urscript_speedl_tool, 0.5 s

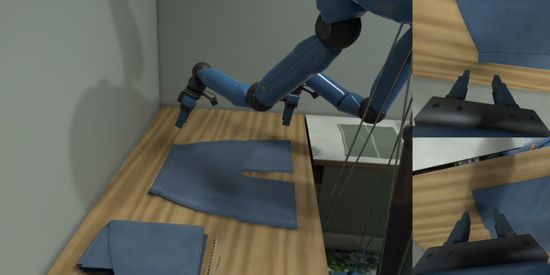R 332 662 1679, -14 99 2, -14 0 -99, 50. L -91 653 1628, -37 93 8, -21 0 -98, 50. Base. Camera 1546, 0 40 91, 100 -1 0

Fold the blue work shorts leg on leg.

speedl(in_tool([0.008, -0.001, 0.058, 0.00, 0.00, 0.00]), a=5) # right
rq_move(119) # right
speedl(in_tool([0.022, 0.000, 0.054, 0.00, 0.00, 0.00]), a=5) # left
rq_move(118) # left
set_base([0.000, 0.000, 0.000])
